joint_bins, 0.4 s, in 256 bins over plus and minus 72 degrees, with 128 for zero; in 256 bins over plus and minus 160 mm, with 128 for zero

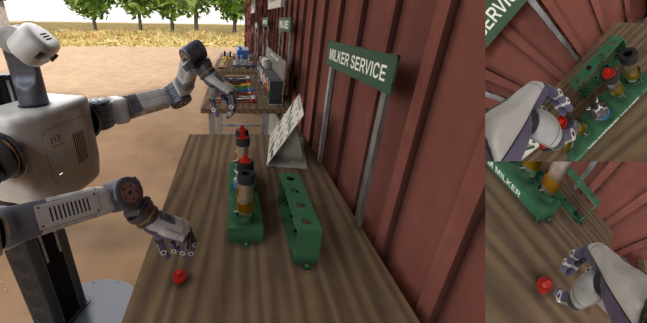R joints 101 53 -108 121 -117 53 -130, 509 -141 101, -1 -2 -100, 88 48 -2, 28, tips 15 25 125, 24 68 125, 6 69 125, -10 40 66, -21 39 59. L joints 91 63 -51 112 77 -101 43, 505 305 337, 0 0 -100, -100 0 0, 25, tips 15 -26 124, 24 -67 125, 7 -67 125, -10 -40 66, -21 -39 60. Torso joints 584. Base. Camera 797 -680 641, -20 88 -43, 97 22 1

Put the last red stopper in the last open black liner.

123 127 127 127 122 125 130 75 128 128 128 128 128 128 128 128 128 128 128 128 128 128 128 128 128 128 128 128 128 128 67 128 128 128 128 128 128 128 128 128 128 128 128 128 128 128 128 128 128 128
